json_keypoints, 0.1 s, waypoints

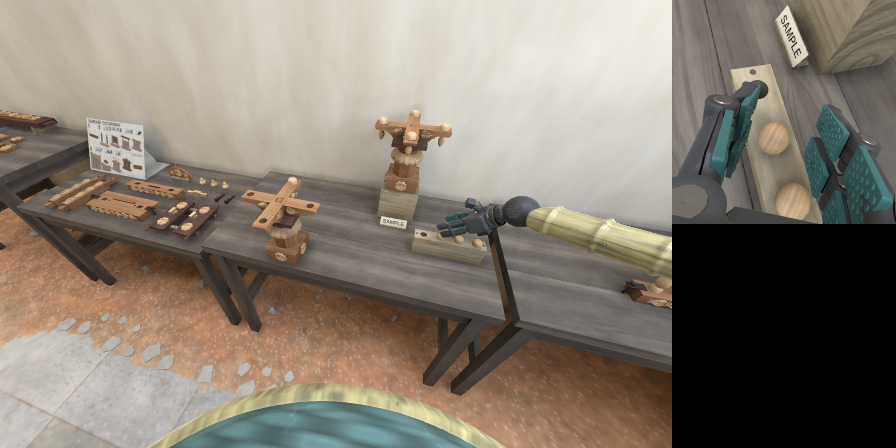R 836 -276 127, 42 56 -71, 80 -60 0, 50. Base. Head 9 43. Camera 133 12 734, 73 12 -68, 16 -99 0
{"arm": {"points": [785.4, -342.8, 212.5, 808.4, -254.6, 127.0, 863.9, -296.6, 127.0]}, "base": [0.0, 0.0, 0.000], "head": [0.161, 0.743]}

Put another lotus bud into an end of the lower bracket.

{"arm": {"points": [786.3, -342.2, 212.4, 809.2, -254.1, 126.8, 864.7, -296.2, 126.8]}, "head": [0.159, 0.743]}
